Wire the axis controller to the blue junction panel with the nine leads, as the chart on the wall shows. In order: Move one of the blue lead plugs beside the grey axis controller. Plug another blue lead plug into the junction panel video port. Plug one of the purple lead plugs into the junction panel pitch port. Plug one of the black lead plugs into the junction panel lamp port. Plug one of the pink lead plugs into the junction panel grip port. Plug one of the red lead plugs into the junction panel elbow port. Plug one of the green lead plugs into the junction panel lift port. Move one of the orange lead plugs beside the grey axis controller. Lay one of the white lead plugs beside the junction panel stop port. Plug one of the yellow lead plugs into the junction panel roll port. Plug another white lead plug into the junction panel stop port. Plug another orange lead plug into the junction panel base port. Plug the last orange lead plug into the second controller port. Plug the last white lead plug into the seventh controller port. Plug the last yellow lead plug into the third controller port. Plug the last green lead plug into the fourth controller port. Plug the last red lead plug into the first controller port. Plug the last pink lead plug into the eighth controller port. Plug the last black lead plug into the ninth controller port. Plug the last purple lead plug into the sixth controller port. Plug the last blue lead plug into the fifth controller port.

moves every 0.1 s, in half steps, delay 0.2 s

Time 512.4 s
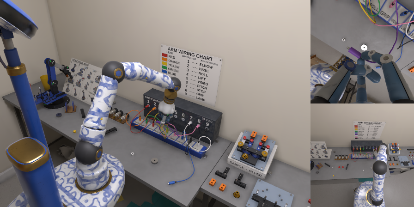C532 R513697529481598511572521434014t500528602i509501643m492501643e459607485

R535488573506574506500
R540508574507576507500
R544534565511576509500
R543556550513576513500
R541572535514576514500
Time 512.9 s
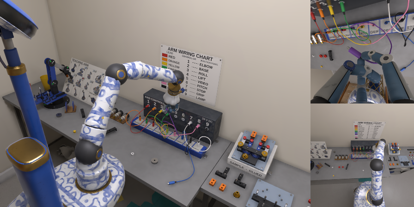C532 R522695548488596526518528406014t500528602i509501643m492501643e461613491

R537582523514574517500
R533586517515568519500
R533586517514560517500
R533574521511542512500e526548524
R532558529506522506500
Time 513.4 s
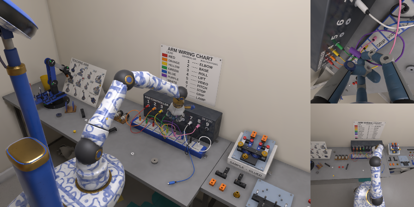C532 R533718558496590544445535424014t500528602i509501643m492501643e470626500

R530546533
R523534530502502499500
R514520517
hold
hold
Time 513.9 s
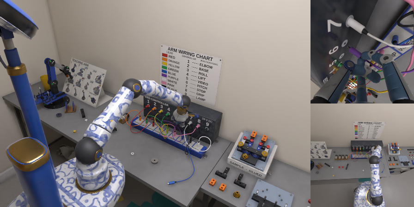C532 R540729565498588547437535431014t500528602i509501643m492501643e476638505

hold
R503502508502504499500
R506502516503508498500
R507500517
R506498513
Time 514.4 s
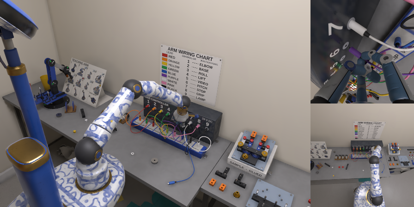C532 R541729566499588548436536432014t500528602i509501643m492501643e476638505

R509496510
R511496509
R508496509
hold
hold
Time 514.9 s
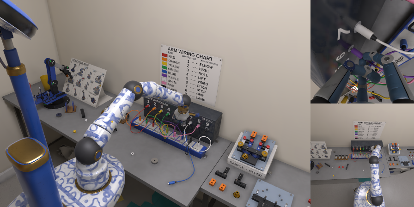C532 R543729569500588548435537433017t500528602i508505643m492506644e477640505

hold
R506500508
R509500513
R513502515
R514500517
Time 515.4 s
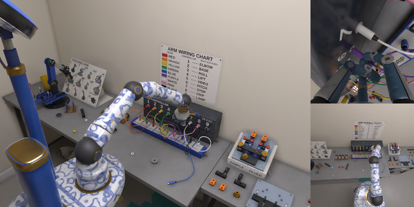C532 R543728570500588548435537433018t500528602i508508644m492508644e477641506

R512498518
R510500515
R510502515
R508502512
R501504504
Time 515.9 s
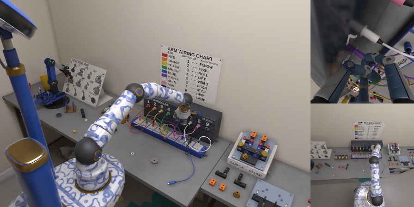C532 R545728571500588548435536433022t500528602i508512644m492512644e479644506

R496504498
R494504494
R496502493
R498500497
hold
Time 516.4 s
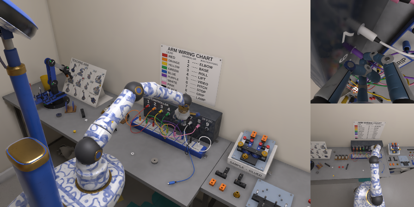C532 R543729570501588548435537434016t500528602i508505643m492505644e477641505

hold
Ri504503499m496503499
Ri509505499m491505499
Ri509505499m491505499
Ri508505501m492505501
Ri501501503m499501503
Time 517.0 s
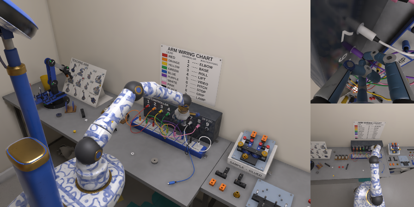C532 R543729570501588548435537434025t500528602i514508642m486508642e477641505

Ri497499503m503499503
Rt500500499i496498503m504498503
hold
Rt500500499
Ri499500501
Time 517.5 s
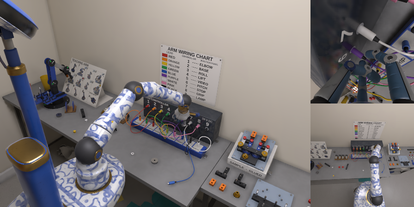C532 R543729570501588548435537434024t500528601i514508646m486508646e477641505

hold
Rt500500501
R499496496
R495476479t500500501
R489456459499498498500
R487454434494484494500
R487466417491466490500
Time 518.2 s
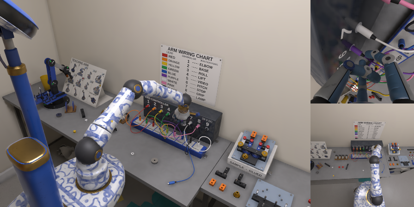C532 R542724565501588548436538433024t500528602i513508647m487508646e475635503

R490480410488448486500
R491490412484434484500e504476478
R494498412483430482500e508484483
R494500415486428486500e510486479
R494502415488428489500
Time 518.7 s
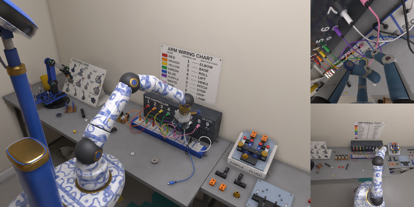C532 R539719541494593537482535408024t500528602i513508647m487508646e474624495

R495506417489428491500
R493510418490426492500
R493512418492426496500
R493516418493426497500
R493518418494428499500
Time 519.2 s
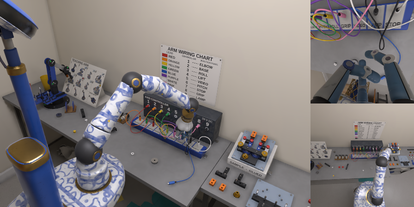C532 R538721520485596522542527414024t500528602i513508647m487508646e478621490

R494520420497428502500
R494524422499428506500
R494530422500428507500
R494532422501428509500
R494532422502426511500
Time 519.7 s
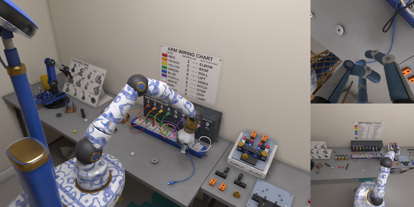C532 R535728495473596504591526467024t500528602i513508647m487508646e486622482

R495536424504428514500e530522487
R495550428504438514500
R495562438505452511500
R496564462502472506500
R499558484499490503500
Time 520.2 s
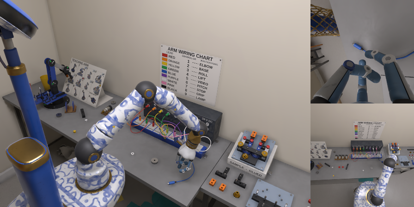C532 R534739476466593490591536522024t500528602i513508647m487508646e493627478

R501534497500498500500
hold
hold
hold
R485516503500506500500
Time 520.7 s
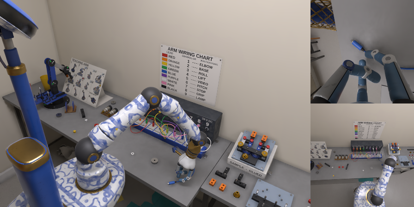C532 R534749473465593488588537530024t500528602i513508647m487508646e498633478

R471532503500510500500
R477536501
R490530499
R497518499
Ri502503502m499502502
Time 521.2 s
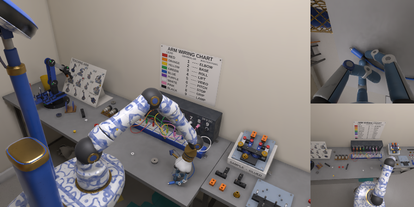C532 R529755473464593490589537526022t500528602i512506646m487506645e499635479

Ri503506503m498504503
Ri505509504m498506504
Ri506512505m498508504
Ri491501500m509500500
Rt500500499i481493488m519491488
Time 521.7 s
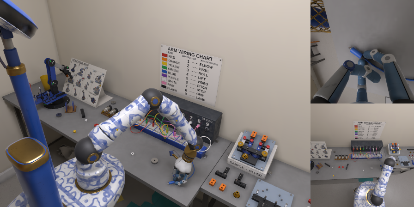C532 R530755473465593490589537526020t500528602i512505645m488506645e499636479

hold
Ri486496491m514495490
Ri487501494m513500493
hold
Rt500500501
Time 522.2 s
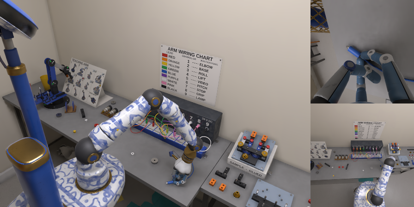C532 R529756473464593490589537526014t500528601i509500643m492500643e499636479

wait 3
R500482500
R500464500
R500458500
R500464500
R500478500
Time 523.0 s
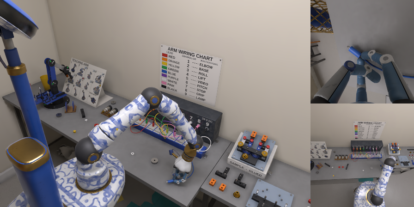C532 R529752473464593490589537526014t500528602i508501643m492501643e498633478

hold
hold
hold
R498468501
R495436503500502500500
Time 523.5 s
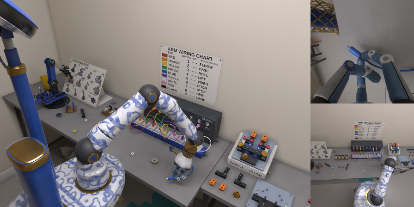C532 R529747473464593490589537526014t500528602i508501643m492501643e496630478

R480420509501510502500
R462414518502520503500
R439418531503538508500
R419426545504554509500
R411436558502562511500
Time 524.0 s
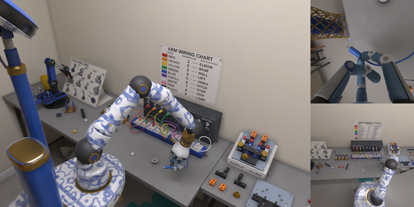C532 R520727478461592497592539512014t500528602i508501643m492501643e484615474

R408446567500566514500
R409458576497568514500
R415466581495566513500
R440468586493558512500
R470470588493552512500
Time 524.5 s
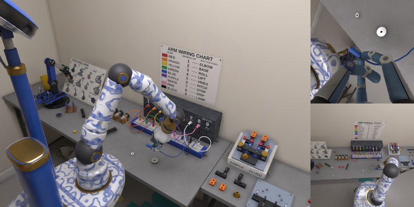C532 R496713497459589521578547457014t500528602i508501643m492501643e465601469

R496470584494550509500
R513468580492548506500
R528468578493546504500
R537470574493544504500e495510528
R544470569492544503500
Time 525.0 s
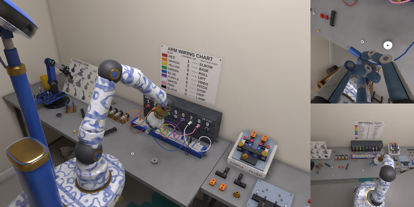C532 R495704520465588532546546424014t500528602i508501643m492501643e459600471

R545472566493546500500
R544472565492544498500
R544476565492544498500
R548484571492548496500
R549496576493550493500
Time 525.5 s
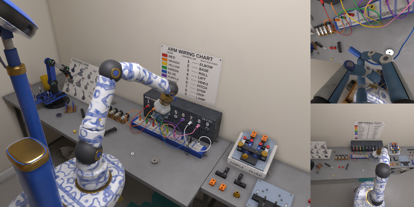C532 R508696539478591537510539408014t500528602i508501643m492501643e458604480

R548522579493554490500
R543548575494558487500
R532570563496558483500
R520582547498552482500
R513584537500542486500
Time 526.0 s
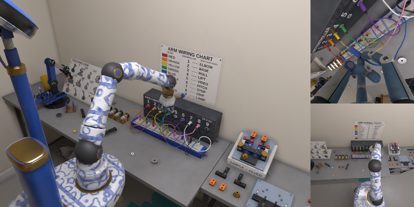C532 R519702557501594535469533411014t500528602i508501643m492501643e457611492

R513582534501532487500
R519570535501520490500
R523554538501510494500
R525542534
R523532530
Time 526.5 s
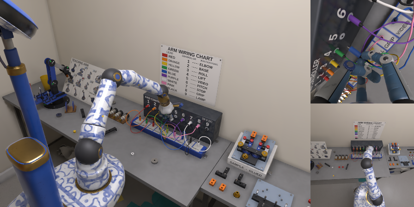C532 R525725569521593530446537424014t500528602i508502643m492501643e454628509

R514518517
hold
hold
hold
hold
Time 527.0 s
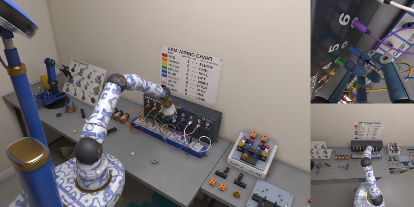C532 R528729573521593531446537424014t500528602i508502643m492501643e457634512

R503502508502502496500
R507502517506504494500
R508500516
R508498512
R508496512502500499500
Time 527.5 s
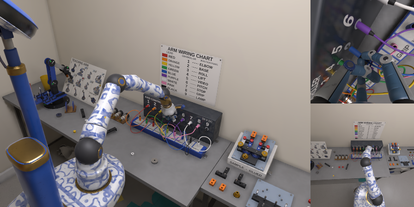C532 R529729576524591532446540426014t500528602i509502643m492502643e456635512

R509496513
R508496509
hold
hold
hold
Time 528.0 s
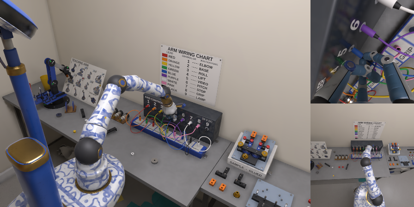C532 R531728577524591533446541426017t500528602i509506644m492506644e457636513

R504502509
R507504514
R511502519
R512500518
R513498520
R513500520
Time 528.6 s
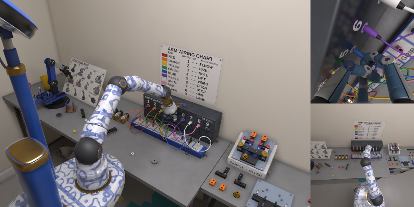C532 R531729579524592532446540426020t500528602i508511645m492510645e458639514

R514500517t500500499
R512502514
R506502506
R499502498
R498502497
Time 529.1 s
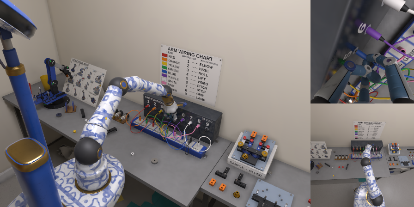C532 R532728580524592532446540426026t500528601i508515645m493515645e459640514

R498502497t500500501i488491493m513489492
hold
R501500502
hold
hold
